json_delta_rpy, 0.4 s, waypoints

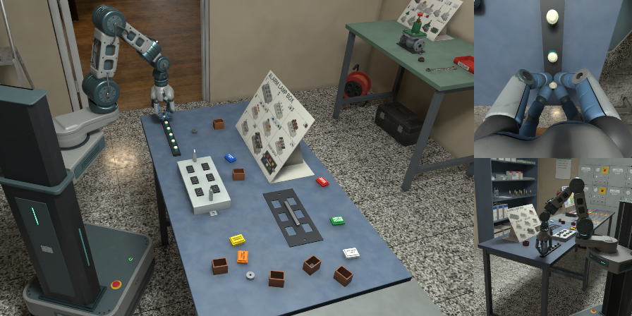R 414 -254 35, 0 0 -100, 23 97 0, 13, tips 0 -15 158, 16 0 158, 0 17 159, -16 0 159. Base. Camera -1126 -929 1045, 78 17 -60, 23 -97 3

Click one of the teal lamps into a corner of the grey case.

{"arm": {"position": {"x": -0.6, "y": -0.5, "z": 8.9}, "rotation": {"roll": 0.0, "pitch": 0.0, "yaw": -0.3}, "grip": 0.00, "thumb": {"thumb_x": 0.0, "thumb_y": 12.3, "thumb_z": -7.1}, "index": {"index_x": -16.1, "index_y": 0.0, "index_z": -10.1}, "middle": {"middle_x": 0.0, "middle_y": -18.0, "middle_z": -11.1}, "ring": {"ring_x": 17.1, "ring_y": 0.0, "ring_z": -10.1}}, "base": {"forward": 0.1, "left": 0.0, "turn_left": 0.0}}
